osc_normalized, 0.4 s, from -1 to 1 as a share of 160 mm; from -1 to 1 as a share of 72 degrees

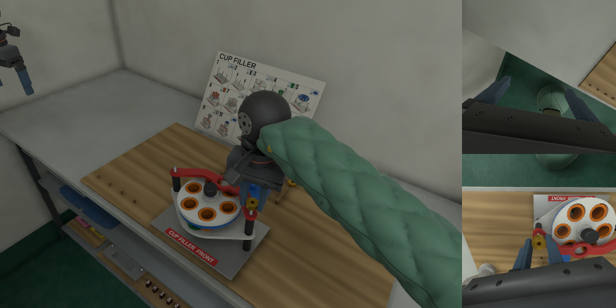R 587 -371 185, 0 1 -100, 5 100 1, 27. L 714 404 237, 0 0 -100, 0 -100 0, 110. Base. Camera 167 -450 647, 75 24 -62, 33 -94 4

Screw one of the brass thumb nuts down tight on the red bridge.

[0.000, 0.001, -0.013, -0.004, 0.001, 0.000, 0.66, 0.000, 0.000, 0.000, 0.000, 0.000, 0.000, -1.00, 0.000, 0.000, 0.000]
